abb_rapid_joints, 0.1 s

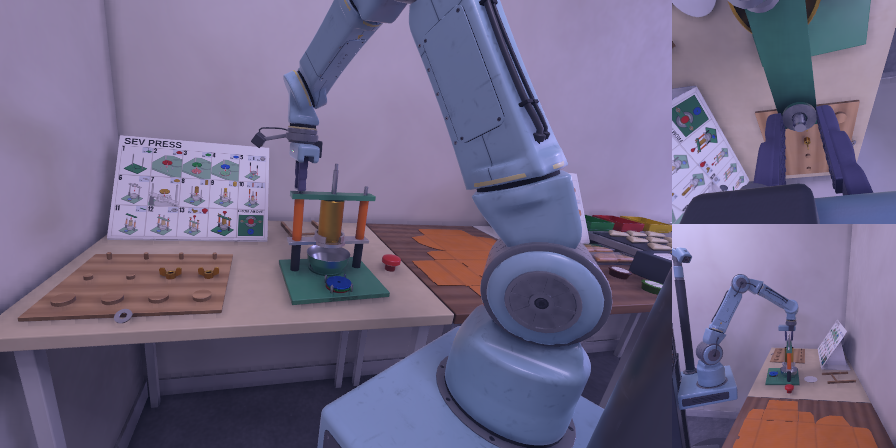R joints -21 25 -24 100 -7 69 85, 546 28 224, -1 0 -100, -93 36 1, 25. Torso joints 450. Base. Camera -34 405 351, 72 -62 -30, -62 -77 10
MoveAbsJ [-20.9,24.7,-24.1,99.7,-7.0,68.7,84.7], vmax, fine, tool0;
g_MoveTo 24.5;
Set_torso [450.1];
Set_base [0.0,0.0,0.0];

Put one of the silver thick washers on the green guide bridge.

MoveAbsJ [-20.8,25.2,-24.0,100.5,-6.2,67.1,84.8], vmax, fine, tool0;
g_MoveTo 14.9;
